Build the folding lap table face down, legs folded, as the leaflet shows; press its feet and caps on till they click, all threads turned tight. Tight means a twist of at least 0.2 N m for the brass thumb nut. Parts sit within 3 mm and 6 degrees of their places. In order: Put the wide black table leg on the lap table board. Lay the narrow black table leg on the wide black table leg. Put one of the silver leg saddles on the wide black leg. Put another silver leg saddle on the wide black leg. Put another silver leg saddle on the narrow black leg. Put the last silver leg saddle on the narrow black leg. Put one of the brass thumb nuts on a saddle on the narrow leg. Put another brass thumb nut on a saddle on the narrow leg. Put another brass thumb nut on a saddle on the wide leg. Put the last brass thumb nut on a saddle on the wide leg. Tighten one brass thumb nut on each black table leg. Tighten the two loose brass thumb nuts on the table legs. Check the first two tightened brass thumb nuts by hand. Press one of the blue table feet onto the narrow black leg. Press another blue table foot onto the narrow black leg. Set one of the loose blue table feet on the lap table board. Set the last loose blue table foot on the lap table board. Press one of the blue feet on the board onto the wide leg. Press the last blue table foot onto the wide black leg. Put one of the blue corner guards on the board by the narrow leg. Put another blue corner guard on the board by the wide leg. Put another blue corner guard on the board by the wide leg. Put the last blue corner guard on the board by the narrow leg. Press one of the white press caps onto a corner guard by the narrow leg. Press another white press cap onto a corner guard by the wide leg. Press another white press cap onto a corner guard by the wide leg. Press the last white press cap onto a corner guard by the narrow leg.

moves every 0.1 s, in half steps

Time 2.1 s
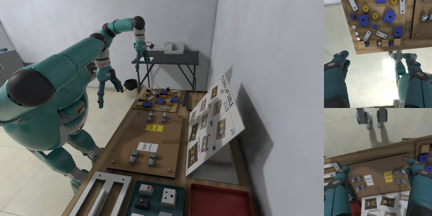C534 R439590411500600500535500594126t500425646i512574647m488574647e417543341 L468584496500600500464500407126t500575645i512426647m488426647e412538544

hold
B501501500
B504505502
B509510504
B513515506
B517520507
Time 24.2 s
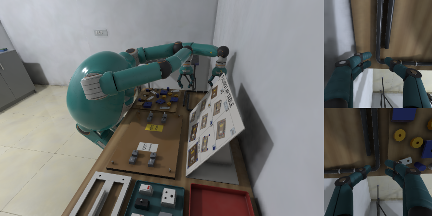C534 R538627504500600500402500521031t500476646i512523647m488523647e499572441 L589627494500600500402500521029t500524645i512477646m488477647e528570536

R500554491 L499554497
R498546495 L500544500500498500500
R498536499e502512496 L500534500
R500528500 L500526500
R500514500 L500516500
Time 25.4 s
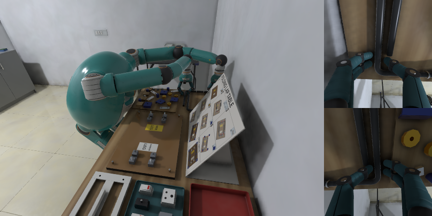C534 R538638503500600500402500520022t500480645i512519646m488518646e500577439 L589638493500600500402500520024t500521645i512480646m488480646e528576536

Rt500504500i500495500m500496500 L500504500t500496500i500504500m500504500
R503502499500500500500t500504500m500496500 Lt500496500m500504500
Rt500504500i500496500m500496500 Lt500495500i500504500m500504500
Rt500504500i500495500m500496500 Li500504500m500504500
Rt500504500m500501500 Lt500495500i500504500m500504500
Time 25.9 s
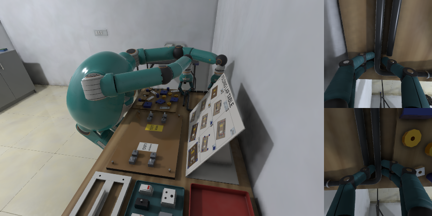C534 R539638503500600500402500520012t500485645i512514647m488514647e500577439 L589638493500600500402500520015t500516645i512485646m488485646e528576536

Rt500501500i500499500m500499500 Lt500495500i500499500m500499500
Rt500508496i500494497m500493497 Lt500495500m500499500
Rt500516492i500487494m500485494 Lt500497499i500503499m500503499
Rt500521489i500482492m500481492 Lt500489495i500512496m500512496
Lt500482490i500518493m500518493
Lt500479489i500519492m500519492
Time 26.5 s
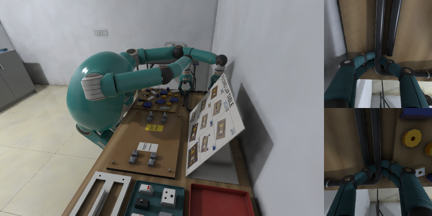C534 R539638503500600500402500520008t500488644i512513646m488513646e500577439 L589638493500600500402500520008t500512645i512487646m488487646e528576536

R502498501 L500500500
R500480500 L500482500
R500456500 L500458500
R500438500 L498438499
R500434500 L497432501
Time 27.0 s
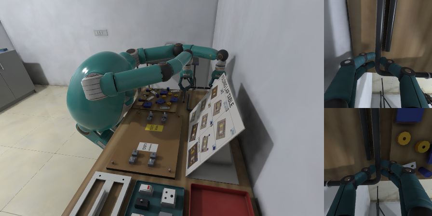C534 R539629503500600500402500520008t500488644i512513646m488512646e500573439 L589629493500600500402500520008t500512645i512487646m488487646e528572536

R501442498 L499442502
R503456499 L500456500
R503476499 L498476499
R500492500
hold
hold
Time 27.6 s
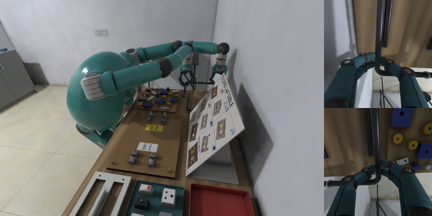C534 R539621503500600500402500520008t500488644i512513646m488513646e499569440 L589621493500600500402500520008t500512645i512487646m488487646e527568535

R479500503 L478500505
R453500507e506492481 L454500510e490486561
R428500513e506488477 L430498514
R413500517 L414498516
R407500517 L408498518
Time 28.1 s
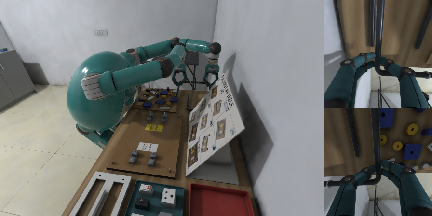C534 R525621506501600500402501520008t500488644i512513646m488513646e501567435 L575621496501600500402501520008t500512645i512487646m488487646e524565551

R411500517 L413500517
R431500512 L432500513
R455500508 L456500509
R479500503 L479498502
hold
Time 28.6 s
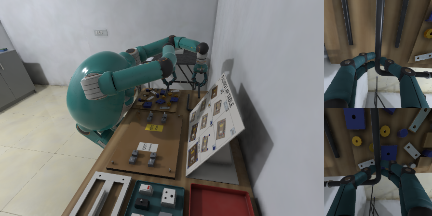C534 R510621509501600500402501520008t500488644i512512646m488513646e501567435 L559621499500600500402500520008t500512645i512487646m488487646e519563562

R497500501 L500500500
L500500500
B499499499
B491495489
B477490471
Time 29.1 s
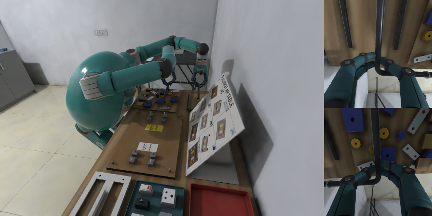C534 R509621506500600500402500522008t500488644i512512646m488512646e499567433 L558622496499600500403499522007t500512645i512487646m488487646e518563560

B465485456
B462483452
B469485461
B483492479
hold
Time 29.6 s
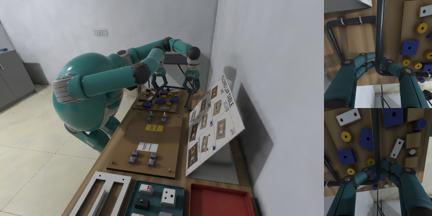C534 R494620490501600500406501535008t500488644i512512646m488512646e475567418 L542620473500600501406500535007t500512645i512487646m488487646e512563541

hold
hold
hold
hold
hold
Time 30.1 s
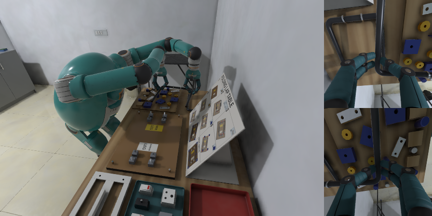C534 R495621491500600500406500534008t500488644i512512646m488512646e476567419 L543621474500600500406500535007t500512645i512487646m488487646e512563542

hold
R488500477500498500500 L489500480500498500500
R476500452 L478498457
R465498427500496500500 L469498433500496500500
R459498411500494500500 L464500420500494500500
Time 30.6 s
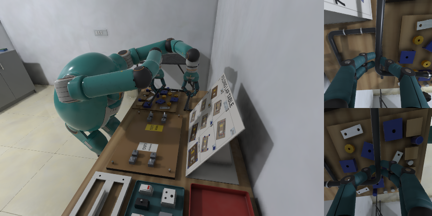C534 R490621479501600500405501532007t500488644i512512646m488512646e476567409 L538621464500600500405500532007t500512645i512487646m488487646e514563536

R456500408499494502500e493500404 L461500416500494500500
R455500407499494502500e486496406 L459500417500494500500
R455500407499494502500 L459500417500494500500
R455500407499494502500 L459500416500494500500
R456498408499494502500 L461498416498494499500e497492424
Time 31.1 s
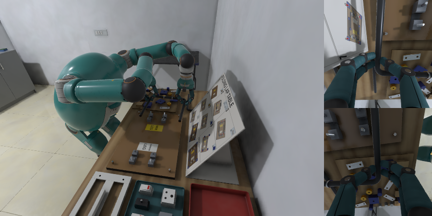C534 R478621454501600501404501526007t500488644i512512646m488512646e472568382 L527621441500600501404499527007t500512645i512487646m488487646e516564517

R455500407499494502500 L459500417498494499500
R456500408497494501500 L460500418500494500500
R456500408497494501500e447498414 L461498416500494500500
R456500409499494502500e437498412 L460500418500494500500
R459502416499494502500e434500419 L462502425498494499500
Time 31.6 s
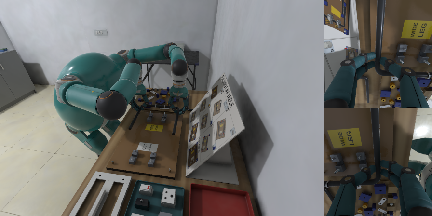C534 R466621429501600500402500521007t500488644i512512646m488512646e458569357 L515621419500600501402499521007t500512645i512488646m488487646e513563495

R470510440499496502500e449502444 L474510446498496499500
R484516468e470506469 L487516470
R492512488e489510486 L496512489
R499504497e499506497
Re502498501
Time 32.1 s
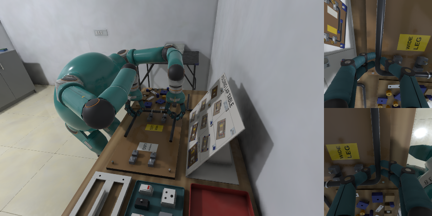C534 R463623423500600500402500520007t500488644i512512646m488512646e450571349 L512623413500600500402500520007t500512645i512488646m488488646e510564488

hold
hold
R499512502 L501512503500498500500
R499522502500498500500 L501524503
R499526502 L501530503
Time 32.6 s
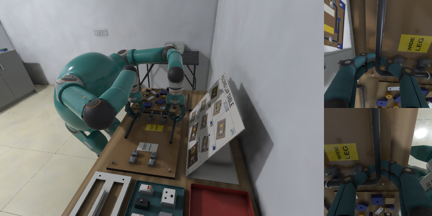C534 R463626422500600500402500519007t500488644i512512646m488512646e450571349 L512627413500600500402500519007t500512645i512488646m488487646e510565488

R498524504500500500500 L501528503
R498522504 L502524501
R501518503 L502518501
R501516503 L502514501
R499512502 L502512501
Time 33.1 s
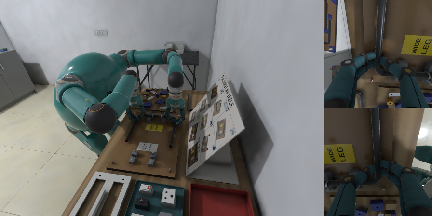C534 R462632423500600500402500519007t500488644i512512646m488512646e451575349 L512632413500600500402499519007t500512645i512488646m488487646e511568488

R499506502
hold
hold
R501504503 L502504501
R501508503 L502506501
R500508500 L502508501
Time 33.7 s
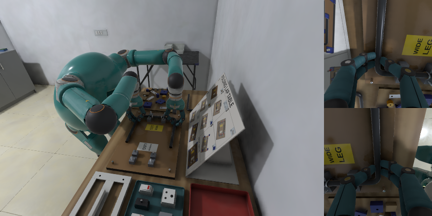C534 R462633423500600500402500519007t500487644i512512646m488512646e451576349 L512633413500600500402499519007t500512645i512488646m488488646e511569488

R500506500 L502508501
hold
hold
R499502502
hold
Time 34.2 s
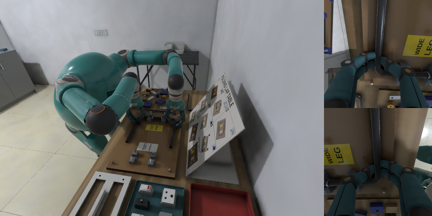C534 R462634423500600500402500519007t500487644i512512646m488512646e451577349 L512634413499600500402499519007t500512645i512488646m488488646e511570488

Rt500515493i500488495m500488495 Lt500484493i500513495m500513495
R502498501t500505498i500496499m500496499 Lt500494498i500504499m500504499
Rt500499500i500501500m500501500 L501500498500498500500t500501500i500499500m500499500
Rt500498500i500502500m500502500 Lt500502500i500498500m500498500
Rt500497500i500503500m500503500 Lt500503500i500497500m500497500
Rt500497500i500504500m500504500 Lt500503500i500496500m500496500
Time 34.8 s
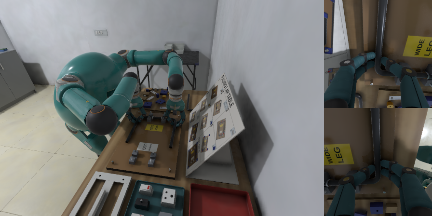C534 R463634423500600500402500519013t500484645i512514646m488514646e451577349 L512634413499600500402499518013t500515645i512486646m488485646e511570488

Rt500494500i500506500m500506500 Lt500507500i500494500m500494500
hold
Ri500504500m500504500
hold
R500490500t500497500i500503500m500503500 L500490500t500502500i500497500m500497500
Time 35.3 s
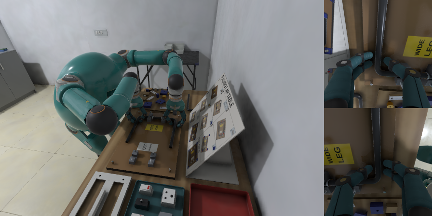C534 R463634423500600500402500519025t500479645i512520646m488520646e451577349 L512634413499600500402499518025t500522645i512480646m488479646e511570488

R500474500m500503500 L500472500t500502500
R500454500 L500452500
R500440500 L499438502
R500442500 L500440500
R500458500 L500456500
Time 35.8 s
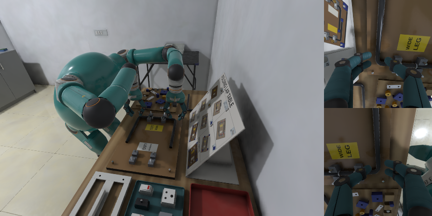C534 R463622423500600500402500519030t500476645i512522646m488523646e450570349 L512622413500600500402500518030t500524646i512477646m488477646e510564488

R500476500 L500474500
R500490500
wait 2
L498500499
hold
R503500499
hold
